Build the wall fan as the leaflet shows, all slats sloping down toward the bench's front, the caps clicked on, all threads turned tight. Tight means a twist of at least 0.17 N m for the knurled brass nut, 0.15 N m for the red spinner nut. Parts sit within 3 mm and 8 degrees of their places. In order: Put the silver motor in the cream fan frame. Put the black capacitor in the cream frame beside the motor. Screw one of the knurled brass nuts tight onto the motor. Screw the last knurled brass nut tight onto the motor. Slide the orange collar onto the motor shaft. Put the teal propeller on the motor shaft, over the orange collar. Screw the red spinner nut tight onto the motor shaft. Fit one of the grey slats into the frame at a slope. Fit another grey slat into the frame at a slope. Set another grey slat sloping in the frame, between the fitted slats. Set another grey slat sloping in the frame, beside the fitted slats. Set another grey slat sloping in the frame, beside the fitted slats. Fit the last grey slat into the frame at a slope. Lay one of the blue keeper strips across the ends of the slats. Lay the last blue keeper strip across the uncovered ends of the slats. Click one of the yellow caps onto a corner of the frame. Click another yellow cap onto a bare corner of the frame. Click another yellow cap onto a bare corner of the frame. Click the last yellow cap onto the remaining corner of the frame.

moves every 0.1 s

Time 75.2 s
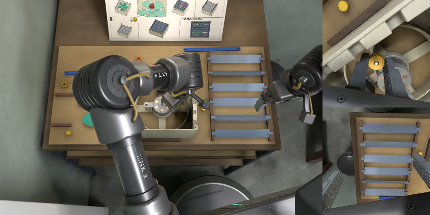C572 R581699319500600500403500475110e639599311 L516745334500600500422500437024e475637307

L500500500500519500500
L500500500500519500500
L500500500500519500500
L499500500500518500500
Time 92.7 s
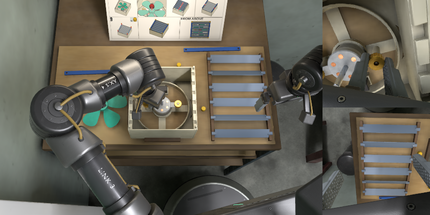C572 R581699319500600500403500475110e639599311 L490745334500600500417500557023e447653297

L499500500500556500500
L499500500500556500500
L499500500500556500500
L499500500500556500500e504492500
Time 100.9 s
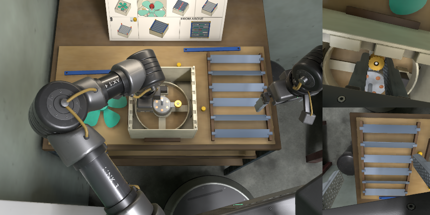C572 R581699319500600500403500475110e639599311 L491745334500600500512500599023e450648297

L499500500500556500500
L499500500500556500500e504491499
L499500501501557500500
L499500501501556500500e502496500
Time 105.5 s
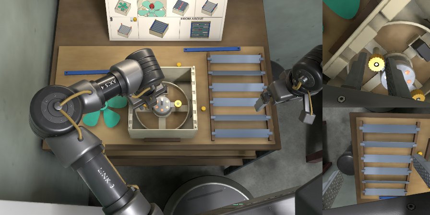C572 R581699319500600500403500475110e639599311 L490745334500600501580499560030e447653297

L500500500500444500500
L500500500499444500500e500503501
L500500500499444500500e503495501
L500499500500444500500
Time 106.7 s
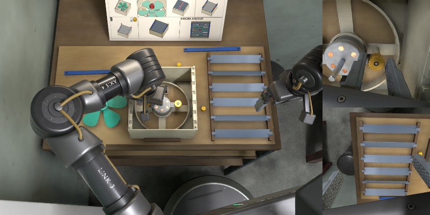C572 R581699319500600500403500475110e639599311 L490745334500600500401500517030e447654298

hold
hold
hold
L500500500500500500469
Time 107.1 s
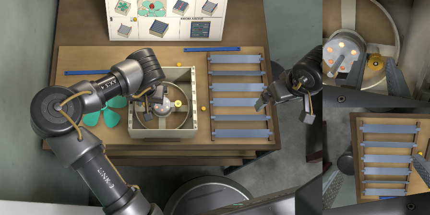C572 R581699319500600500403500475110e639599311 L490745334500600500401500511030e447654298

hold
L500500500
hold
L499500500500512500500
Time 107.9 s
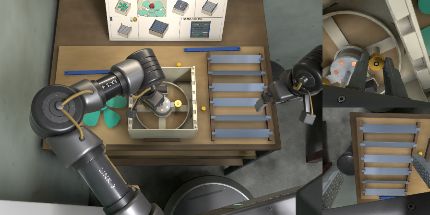C572 R581699319500600500403500475110e639599311 L490745334500600500430500571023e447653298

L499500500500557500500e504492500
L499500500500557500500
L499500500500556500500
L499500500500556500500
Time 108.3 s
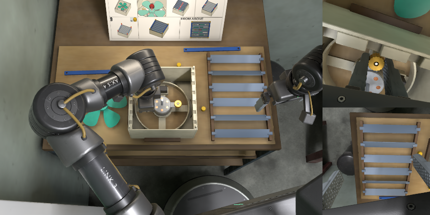C572 R581699319500600500403500475110e639599311 L490745334500600500502500600023e449650297

L499500500500556500500e505490500
L499500500500556500500
L499500501501555501500
L499500501501556501500
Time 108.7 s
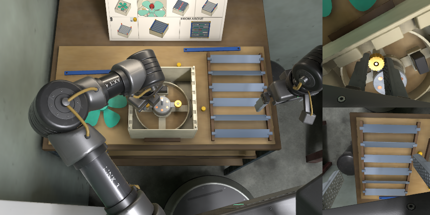C572 R581699319500600500403500475110e639599311 L490745334500600500572500569023e450647298

L499500501500556500500e505491500
L499500501500556500500
L499500500500556500500e499500499
L499500500501556500500
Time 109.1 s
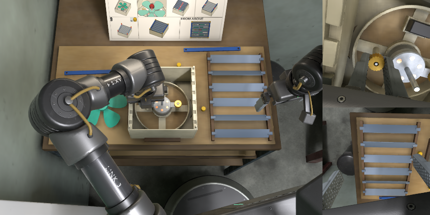C572 R581699319500600500403500475110e639599311 L490745334500600500600500497023e451645298

L499500500501556500500
L499500500500556500500
L499500500500557501500e499503501
L499500500500556500500
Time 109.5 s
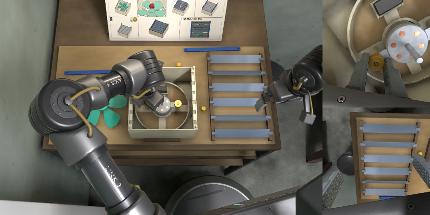C572 R581699319500600500403500475110e639599311 L490745334500600500567500426023e451645297

L499500500500556500500
L499500500500556500500e501499500
L499500500500556500500
L499500500500555500500
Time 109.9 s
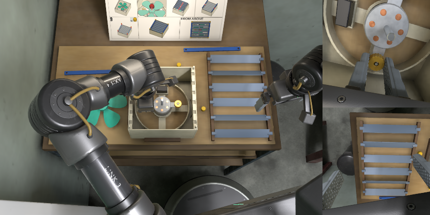C572 R581699319500600500403500475110e639599311 L490745334500600500505500400023e451645297

L499500500500555500500
L499500500501556500500
L499500501501556500500
L499500501500544500500
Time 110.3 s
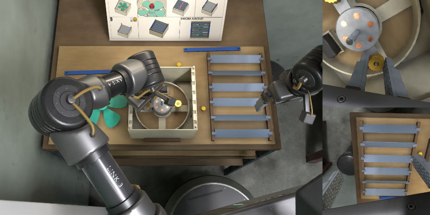C572 R581699319500600500403500475110e639599311 L490745334500600500427500432023e453643297

L499500501500523501500
hold
hold
L499500500500500500510
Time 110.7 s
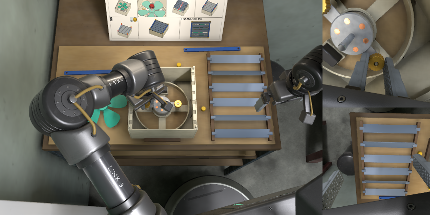C572 R581699319500600500403500475110e639599311 L490745334500600500419500441023e453642298

L499500500500500500507
hold
hold
L501500500500496501500
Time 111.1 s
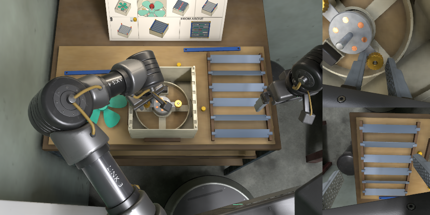C572 R581699319500600500403500475110e639599311 L490745334500600500419500441030e453642297

L501500500500477500500
L501500500500456500500
L499500500500444500500
L499500500500441500500e496506500
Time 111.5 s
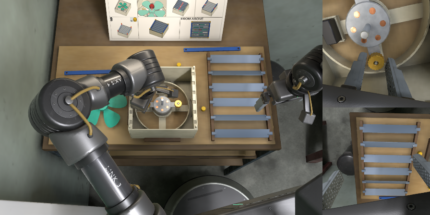C572 R581699319500600500403500475110e639599311 L490745334500600500467500405030e452644298

L500500500500441500500
L501500500500441500500
L501500500500442500500
L500500500500441500500
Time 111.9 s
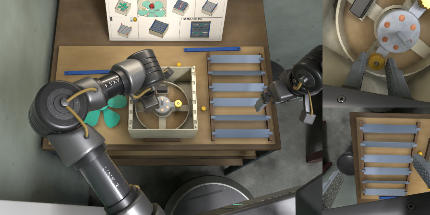C572 R581699319500600500403500475110e639599311 L490745334500600500548500412030e450648298

L499500500500442500500e496505499
L500500500500441500500
L501499500500442500500
L501500501500442500500
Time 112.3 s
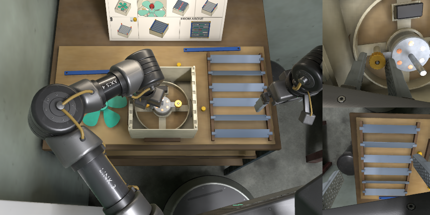C572 R581699319500600500403500475110e639599311 L490745334501600500597500476030e448650297

L500501501500441500500e499506501
L500501500500441500500
L500500500500441500500
L500500500500442500500
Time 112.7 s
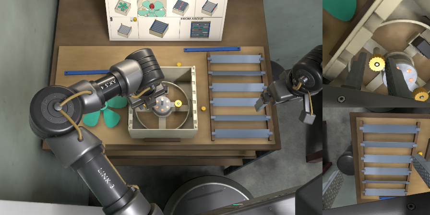C572 R581699319500600500403500475110e639599311 L490745334500600500583499555030e447653297

L500500500500441500500e503497501
L500501500500441500500
L500499500500442500500e501498500
L500500499499442500500
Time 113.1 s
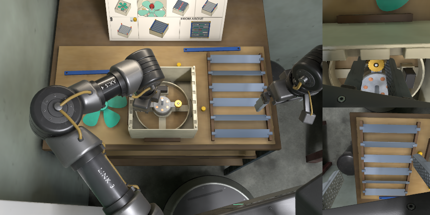C572 R581699319500600500403500475110e639599311 L490745334500600501516499599030e447654297

L500500500499442500500e503497501
L500500500500441500500e502495500
L500499500500442500500
L500500499500441500500
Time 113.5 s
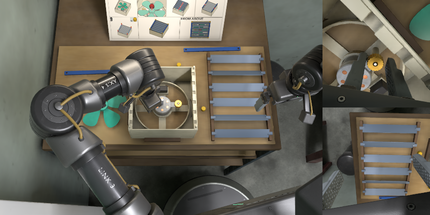C572 R581699319500600500403500475110e639599311 L490745334500600500437500578030e447653297

L500501500500442500500e501498500
L500500500500442500500
L501500502500441500500e501500501
L501501501500445500500
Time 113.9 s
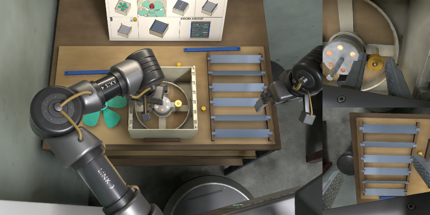C572 R581699319500600500403500475110e639599311 L490745334500600500400500507030e447654298

L500500501500464500500
hold
hold
L500500500500500500500
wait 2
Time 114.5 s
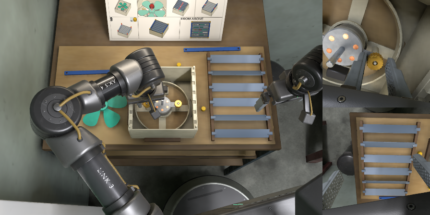C572 R581699319500600500403500475110e639599311 L490745334500600500401500485030e447655298

L501500500500500500470
hold
hold
L500500500
hold
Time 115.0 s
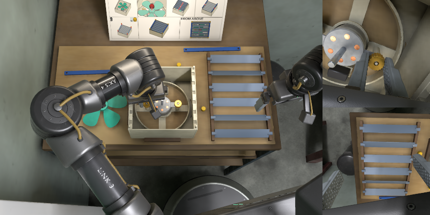C572 R581699319500600500403500475110e639599311 L490745334500600500401500485024e447655298

hold
L499500500500512500500
L499500500500534500500e502492499
L499500500500551500500
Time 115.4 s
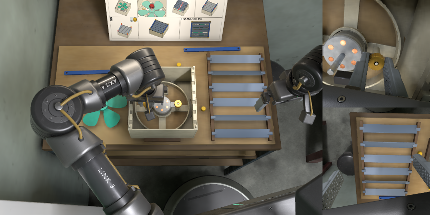C572 R581699319500600500403500475110e639599311 L490745334500600500401500515023e447654298

L499500500500557500500
L499500500500557500500
L499500500500558500500e502492499
L499500500500558500500
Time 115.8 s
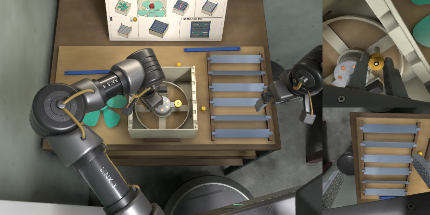C572 R581699319500600500403500475110e639599311 L491745334500600500443500582023e448651298

L499500500501557500500
L499500500501558500500e504491499
L499500500500558500500
L499500500500557501500
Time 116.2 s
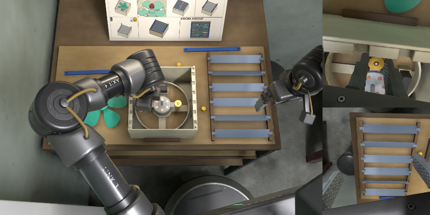C572 R581699319500600500403500475110e639599311 L491745334501600500520500598023e450648297

L499500500501557501500e504492500
L499500500501557500500
L499500500500558500500
L499500500500558500500
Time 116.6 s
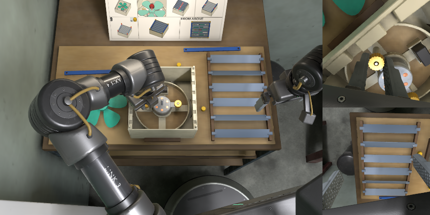C572 R581699319500600500403500475110e639599311 L490745334500600500585500553024e451645297

L499500500500558500500e500500500
L499501500500558500500
L499501500501557500500
L499501500501557500500e499502500
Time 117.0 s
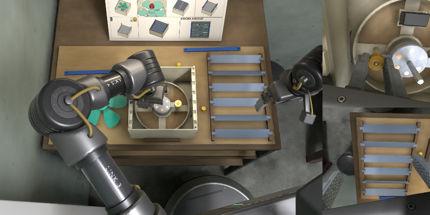C572 R581699319500600500403500475110e639599311 L490745334500600500597500474024e452645297

L499501500500557500500
L499501500500557501500
L499501500500557501500e500502501
L499501500500558500500
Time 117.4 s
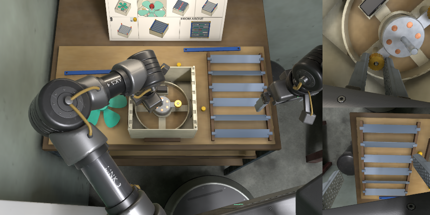C572 R581699319500600500403500475110e639599311 L490745334500600500548500412023e451645298

L499501500500557500500
L499501500500557500500
L500501500500558501500e499503501
L500500500500546500500
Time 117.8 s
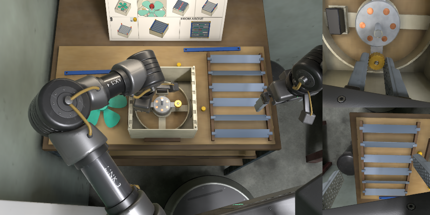C572 R581699319500600500403500475110e639599311 L490745334500600500472500404025e452645298

L500500500500525500500
L500500500500508500500
hold
hold
